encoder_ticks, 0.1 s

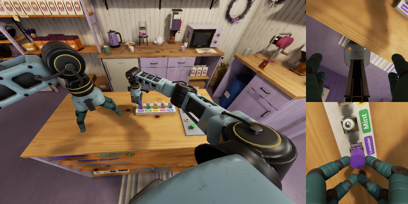R joints 67 24 -63 53 -117 90 67, 600 -221 101, 0 0 -100, -72 69 0, 21, tips 18 -17 130, 19 20 130, -19 7 131, -19 -5 131. L joints 104 18 -86 96 -76 97 -10, 409 8 313, 0 0 -100, 0 -100 0, 112, tips 19 66 131, 19 -66 131, -19 -66 131, -19 66 131. Torso joints 833. Head -33 47. Camera 113 -36 636, 57 -37 -73, -54 -84 0
2807,2322,1329,2646,722,3068,2813,21,18,-17,130,19,20,130,-19,7,131,-19,-5,131,3230,2250,1069,3142,1184,3151,1931,112,19,66,131,19,-66,131,-19,-66,131,-19,66,131,833,1673,2583

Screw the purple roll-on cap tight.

2805,2323,1329,2650,722,3068,2818,27,18,-21,130,19,24,130,-19,11,131,-19,-9,131,3230,2250,1069,3142,1184,3151,1931,112,19,66,131,19,-66,131,-19,-66,131,-19,66,131,833,1674,2583
